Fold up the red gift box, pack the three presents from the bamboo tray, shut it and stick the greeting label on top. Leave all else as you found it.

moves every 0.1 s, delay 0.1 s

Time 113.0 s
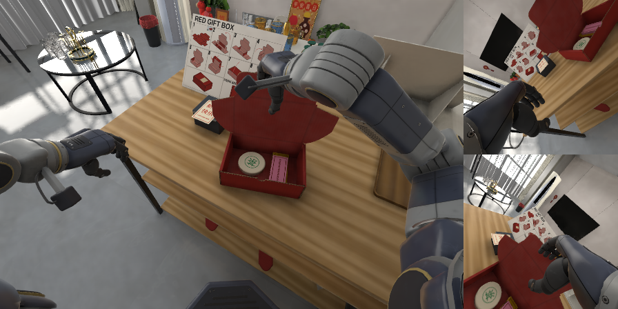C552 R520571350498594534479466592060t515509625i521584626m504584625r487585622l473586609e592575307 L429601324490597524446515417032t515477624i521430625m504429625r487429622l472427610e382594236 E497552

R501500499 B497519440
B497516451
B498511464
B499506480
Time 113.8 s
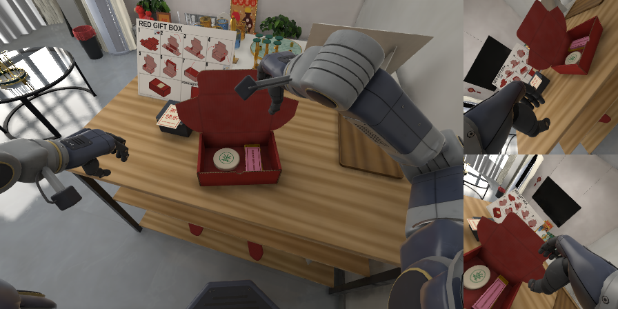C552 R520571350498594534479466592060t515509625i521584626m504584625r487585622l473586609e592575307 L429601324490597524446515417032t515477624i521430625m504429625r487429622l472427610e382594235 E497552

hold
R495494510t500502500i500497500m500497500r500497500l500496500 L500494511501503498500
R489488522t500511500i500489500m500488500r500488500l500488500 L501487525501507495500
R485485533i500488500m500488500r500488500l500488500 L501482538501511492500
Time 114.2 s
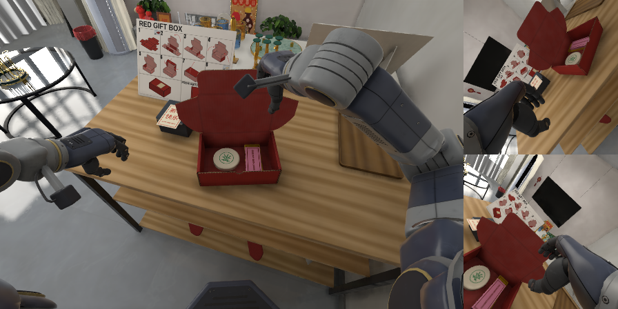C552 R520570352498594534479466592060t515510625i521584626m504584625r487584622l473586609e591574308 L429600326491597525445516418032t515477624i521430625m504429625r487429622l472427610e381593238 E497552

R484486538t500510500i500494500m500494500r500495500l500495500 L501479547502514490500
R489492534t500505499i500497499m500499499r500496500l500498500e487489509 L501477550503514489500e500488544
R494498527t500501500i500498500m500498500l500499500 L502477550503514490500e503486546
R499501517t500503499i500496500m500498500 L503480550502515492500e508485551
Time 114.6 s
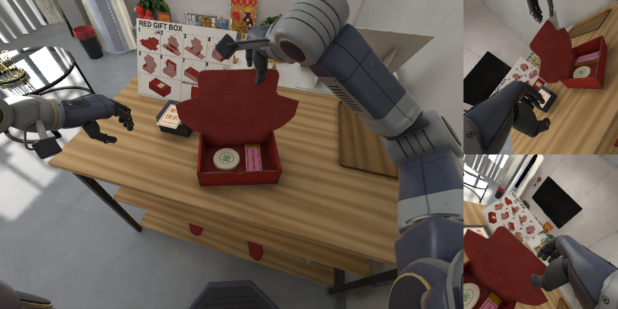C552 R514565367499594534479467592038t515521625i521574625m504574625r487575622l473575609e585569313 L431592345510596526433526430032t515477624i521430625m504429625r487429622l472427610e380589254 E497552

R501501509t501511498i500493499m500496500 L506486551501516494500e513482555
R501501503t500503500i500499500m500499500 L508494552500515498500e519478557
Rt500498500 L511499551499515501500e526474558
R501500499t499494501 L518503545498515502500e532473556
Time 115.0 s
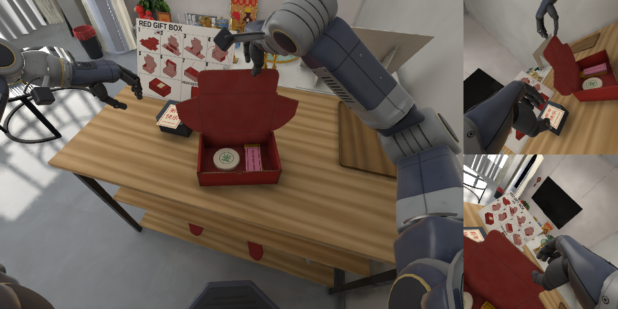C552 R513566372499594534479466592028t516527624i521569625m504571625r487572622l472574609e583569313 L434586371525594522420532450032t515477624i521430625m504429625r487429622l472427610e389577284 E497552

L526506538498515502500e538474552
Ri500501500 L536508525499513503500e536482540
L545509512499511502500e532492528
L543509504499509502500e527498519
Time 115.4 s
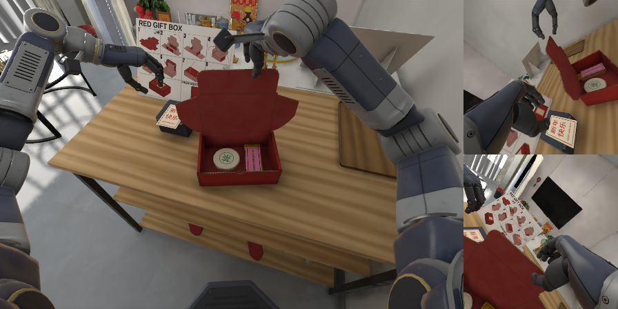C552 R513566372498594534479466592034t515523624i521571625m504571625r487572622l472574609e583569313 L445588384526596514411529466032t515477624i521430625m504429625r487429622l472427610e400570299 E497552

L536507501500506501500e520499514
L521504500500503500500
L507502499500501500500
hold
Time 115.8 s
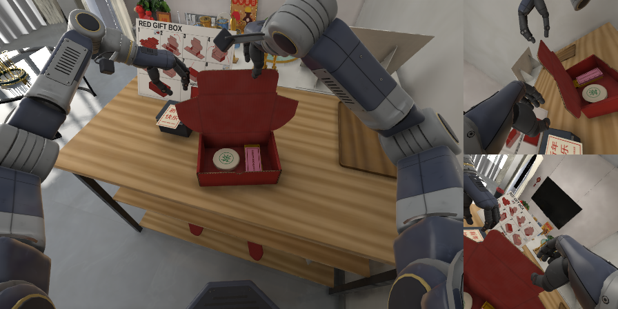C552 R513566372498594534479466592034t515522624i521571625m504571625r487572622l472574609e583569313 L460592386526596510407527475032t515477624i521430625m504429625r487429622l472427610e409569305 E497552

hold
hold
hold
hold
R501498499
